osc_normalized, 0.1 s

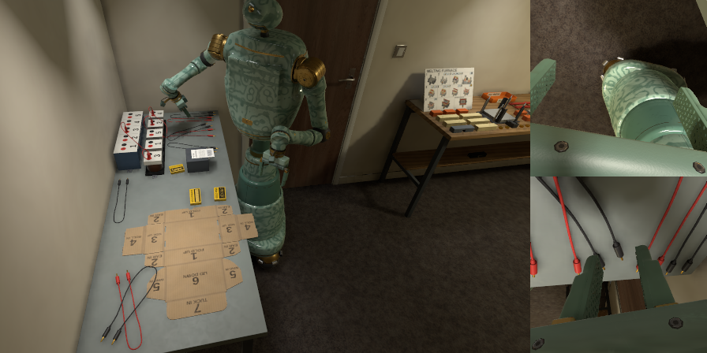R 50 -500 102, -41 14 -90, -44 -90 6, 32. L 282 237 121, 19 0 -98, 0 -100 1, 110. Base. Camera 1256 755 1036, -67 -38 -64, -53 84 6

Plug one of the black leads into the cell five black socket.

[-0.100, 0.050, -0.084, 0.098, 0.115, -0.006, 0.42, 0.000, 0.000, 0.000, 0.000, 0.000, 0.000, -1.00, 0.000, 0.000, 0.000]
